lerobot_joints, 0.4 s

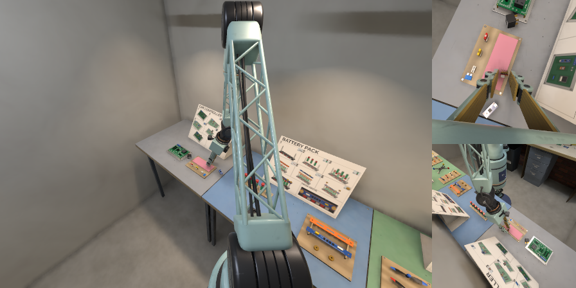R joints 47 49 120 -89 -18 31, 592 -454 42, 35 8 -93, 21 -98 0, 31. Torso joints 191. Base. Camera 36 144 833, 51 -60 -61, -76 -65 0
{"j1.pos": 47.4, "j2.pos": 49.0, "j3.pos": 120.1, "j4.pos": -89.4, "j5.pos": -18.3, "j6.pos": 31.3, "grip.pos": 18, "t1.pos": 190.9, "forward.pos": 0.0, "left.pos": 0.0, "turn_left.pos": 0.0}

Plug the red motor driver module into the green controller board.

{"j1.pos": 47.4, "j2.pos": 49.1, "j3.pos": 120.1, "j4.pos": -89.3, "j5.pos": -18.3, "j6.pos": 31.2, "grip.pos": 0, "t1.pos": 190.8, "forward.pos": -0.1, "left.pos": 0.0, "turn_left.pos": 0.0}
